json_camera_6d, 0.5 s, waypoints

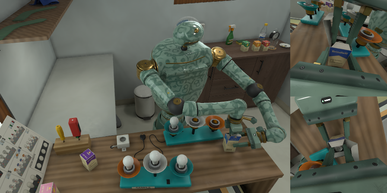R 477 217 1081, 14 80 59, -9 60 -79, 29. L 497 248 1102, -91 24 35, 14 -61 78, 54. Base. Camera 949, -3 -79 -61
{"right": {"position": [0.477, 0.217, 1.081], "rotation": [0.986, -0.053, -0.158, -0.095, 0.604, -0.792], "gripper": 0.029}, "left": {"position": [0.497, 0.248, 1.102], "rotation": [-0.396, -0.759, -0.516, 0.141, -0.606, 0.783], "gripper": 0.054}, "base": [0.000, 0.000, 0.000]}

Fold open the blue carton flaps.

{"right": {"position": [0.479, 0.229, 1.088], "rotation": [0.995, 0.036, -0.090, -0.093, 0.602, -0.793], "gripper": 0.029}, "left": {"position": [0.499, 0.249, 1.103], "rotation": [-0.401, -0.759, -0.513, 0.141, -0.604, 0.784], "gripper": 0.052}, "base": [0.000, 0.000, 0.000]}
